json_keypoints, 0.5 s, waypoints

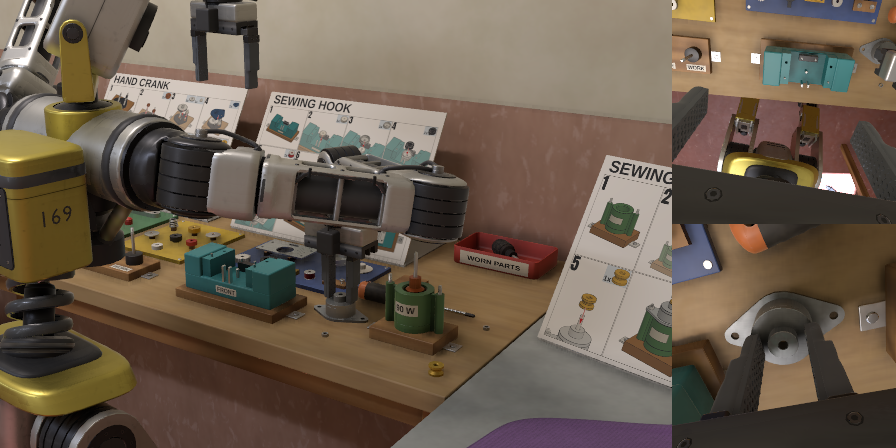R 374 -174 41, 0 0 -100, 12 -99 0, 32. L 346 52 367, 0 0 -100, 0 -100 0, 110. Base. Camera -667 -1100 608, 71 64 -31, 67 -74 0
{"right": {"points": [374.6, -173.9, 160.5, 371.2, -148.1, 40.5, 377.5, -200.1, 40.6]}, "left": {"points": [346.0, 52.1, 486.9, 346.2, -13.0, 366.9, 346.0, 117.0, 366.8]}, "base": [0.0, 0.0, 0.000]}

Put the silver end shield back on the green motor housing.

{"right": {"points": [374.6, -173.9, 160.1, 373.4, -163.9, 40.1, 375.7, -184.1, 40.1]}, "left": {"points": [345.9, 52.2, 486.9, 346.1, -12.9, 366.9, 345.9, 117.1, 366.8]}, "base": [0.0, 0.1, 0.000]}
